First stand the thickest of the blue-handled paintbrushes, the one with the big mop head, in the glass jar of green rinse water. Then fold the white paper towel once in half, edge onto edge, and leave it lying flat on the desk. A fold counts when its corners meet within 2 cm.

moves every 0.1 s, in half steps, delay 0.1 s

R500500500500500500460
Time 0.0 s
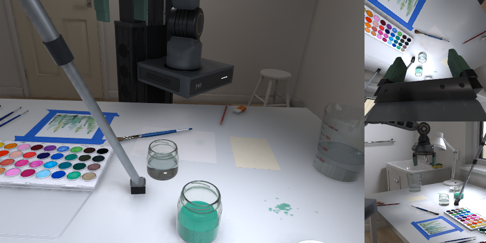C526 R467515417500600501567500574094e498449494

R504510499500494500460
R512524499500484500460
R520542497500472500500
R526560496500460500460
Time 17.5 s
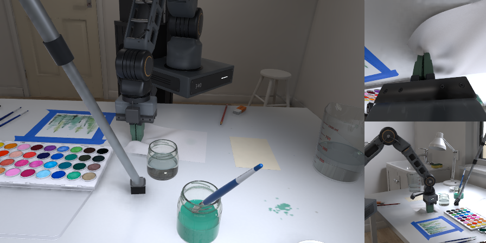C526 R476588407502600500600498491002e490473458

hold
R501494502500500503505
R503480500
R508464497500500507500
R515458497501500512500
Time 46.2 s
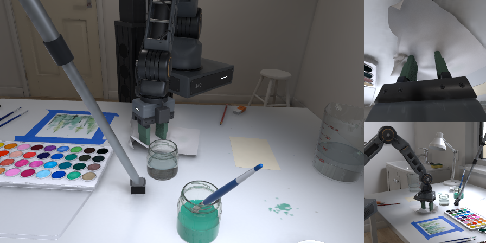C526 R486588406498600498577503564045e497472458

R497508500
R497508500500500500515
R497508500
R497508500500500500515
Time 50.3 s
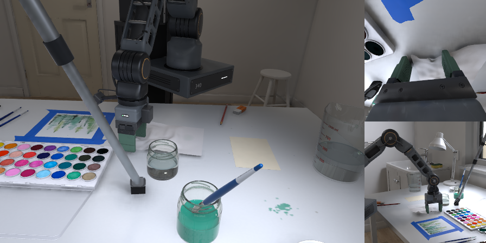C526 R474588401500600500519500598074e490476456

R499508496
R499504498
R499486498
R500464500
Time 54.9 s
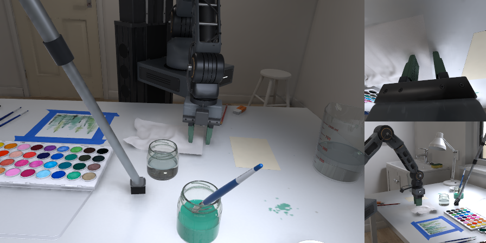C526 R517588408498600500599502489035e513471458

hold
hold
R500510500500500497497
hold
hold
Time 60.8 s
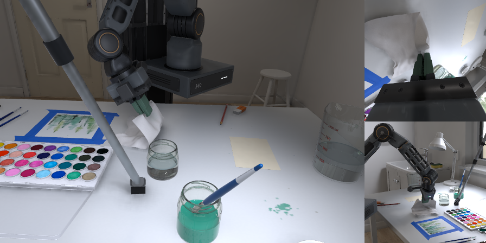C526 R482572412552585495585448491002e482468466

R469506512499514496500
R471506511499514498500
R477506509499512498500
R482504506500510497500
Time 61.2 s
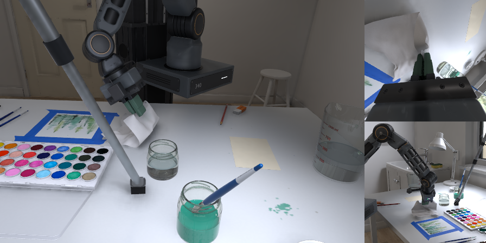C526 R477574414553584490583446483002e479469467

R488504504
hold
hold
hold
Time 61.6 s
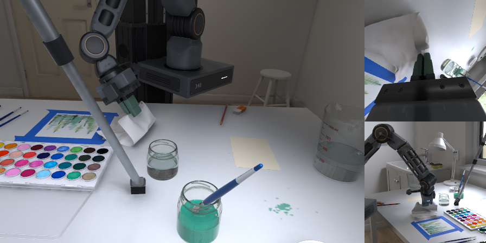C526 R474575415553584487581445479002e477469468

R512490496501500509500
R524482495502502516500
R532478494504504519500
R534478492505502521500
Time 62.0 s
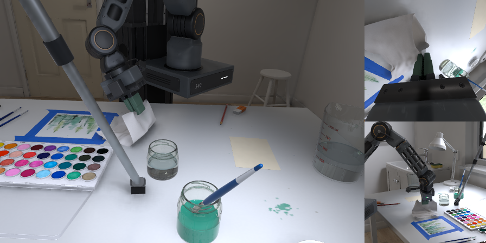C526 R478572414546588488585452478002e480466469

R538480492505502521500
R540484490504502519500
R542488489505500516500
R543490491505500514500
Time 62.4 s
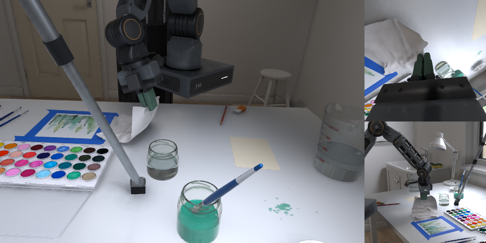C526 R486568412532594491591466475002e489461472

R537490493504500512500
R526492496503500510500
R513496498
R504500499
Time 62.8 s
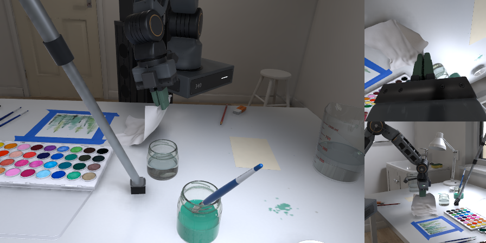C526 R493566411524597494593475474002e496459472

hold
hold
hold
R494500502497500492500
R487502502495500484500
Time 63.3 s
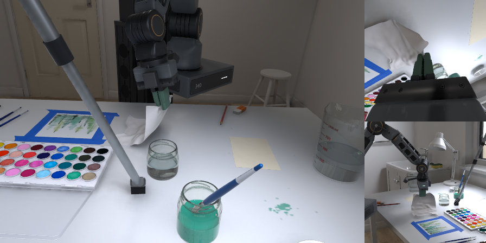C526 R493567411526596493593473475002e495460472

R481504504495500476500
R481504504493500470500
R479502505492500469500
R476504505491500467500
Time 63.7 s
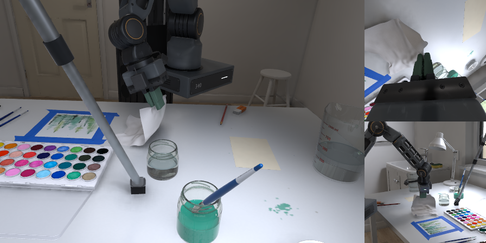C526 R489567412543590489586456476002e490461472

R475508506491500467500
R472512506492500469500
R472514506492500469500
R473514507493500470500
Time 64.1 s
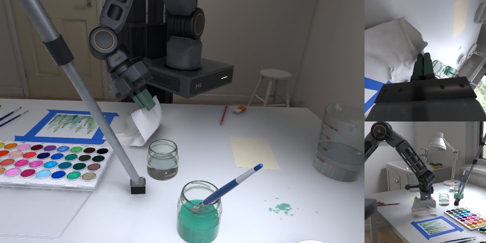C526 R483569413563576483573435480002e481466469

R475514506493500473500
R479514505495500476500
R484510505497500482500
R490506503497500490500
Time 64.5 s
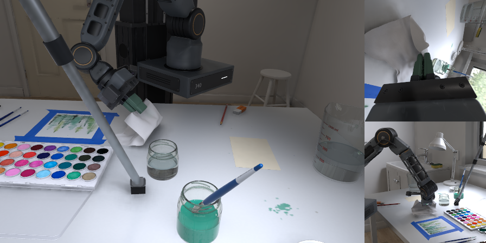C526 R478572414576561480559421483002e472474466

hold
R498502501499500498500
hold
hold
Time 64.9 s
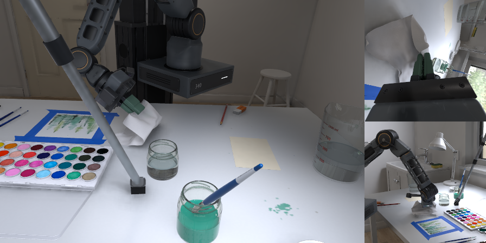C526 R477573415579558479556419485002e469477466

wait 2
R490504503499500491500
R479510505495502484500
R472516508496502481500
R471516511496502481500
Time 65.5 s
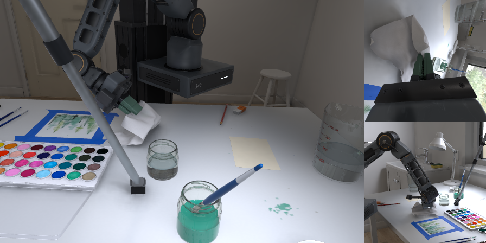C526 R474574415583551477549414486002e464482465

R471514511
R470514510
R472514508
R476512508501500504500
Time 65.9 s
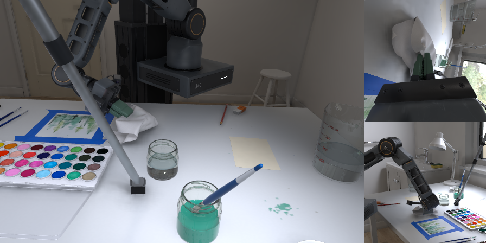C526 R468577418586545476544411487002e459487466

R486506505
hold
hold
R500500500500500500510
hold
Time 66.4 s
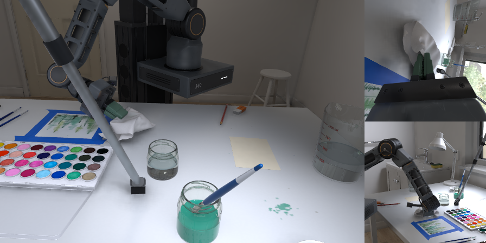C526 R465579419585547476545412487002e458487466

hold
hold
hold
hold
hold
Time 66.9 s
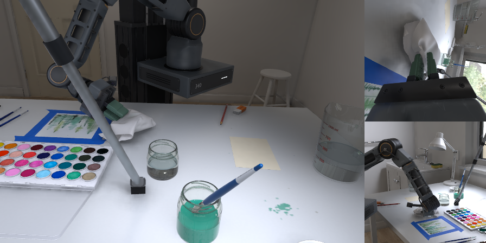C526 R465579419585547476545412487012e458487466

hold
hold
hold
hold
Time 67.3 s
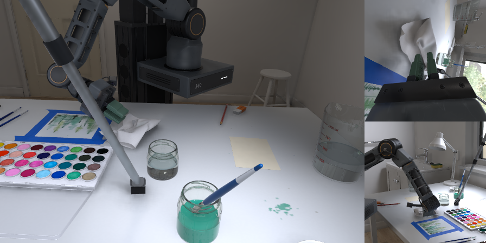C526 R465579419585547476545412487012e458487466

hold
hold
R502498499503502508508
R503496500506504518500
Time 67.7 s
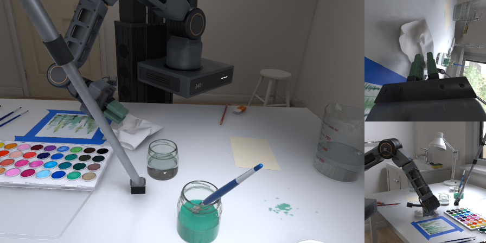C526 R465579419585547476545412487012e458487466

R504492499508506528500
R504492499511508532500
R504492499510508535500
R506492501512508536500
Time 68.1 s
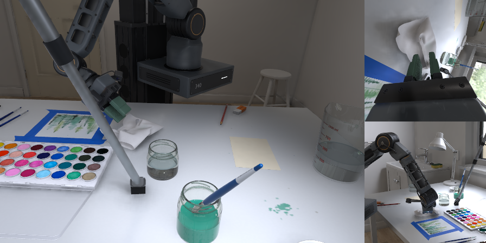C526 R466577419571566476562425478020e466476469

R507494500512506536500
R507500500513502535500
R506504498513500535503
R508506497510500535500
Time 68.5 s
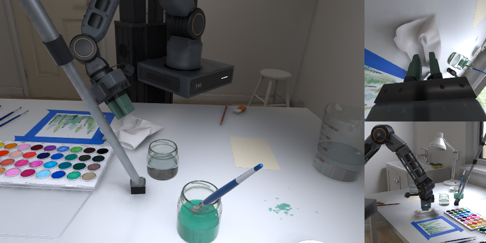C526 R467577419550585482579447469020e475468471

R509506499512500533500
R509506499513500535500
R510506500513500535503
R509504499513500535500
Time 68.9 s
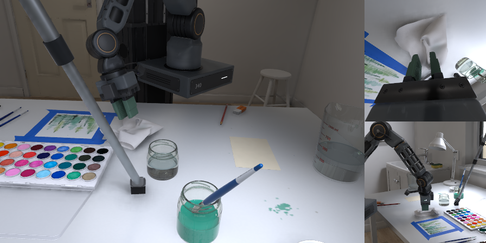C526 R469578418526596490590472466023e483465470

R507504500511500532500
R507504500509500526500
R504504499507500520500
R503502498505500514500
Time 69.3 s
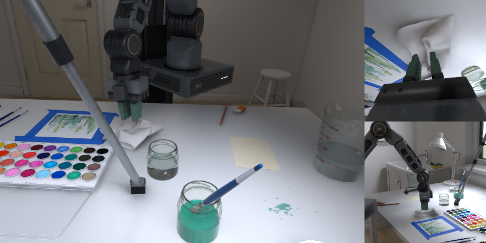C526 R471579418505600498593495464023e489464468

hold
hold
hold
R504510499
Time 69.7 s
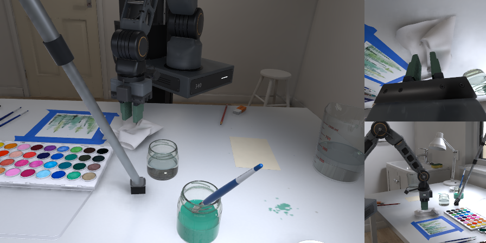C526 R471579418500600500593500464023e489464468

R507518500
R504514499
hold
hold
